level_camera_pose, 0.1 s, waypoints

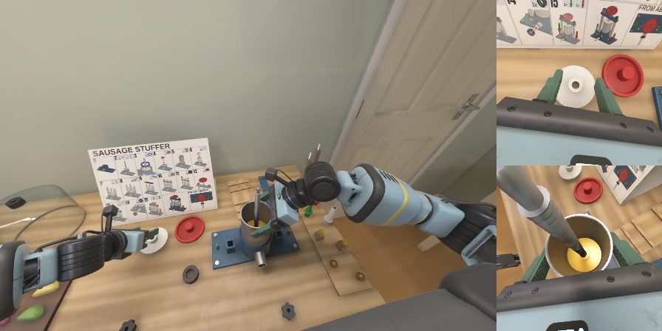R 24 421 271, -67 74 3, 5 0 100, 91. L -342 523 283, 3 75 67, 100 0 -5, 54. Base. Head -12 40. Camera 1362, 0 64 77, 100 0 0
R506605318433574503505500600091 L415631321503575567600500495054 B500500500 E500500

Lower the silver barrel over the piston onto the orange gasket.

R506605318433574503504500600105 L415631321503574567600500495054 E496497
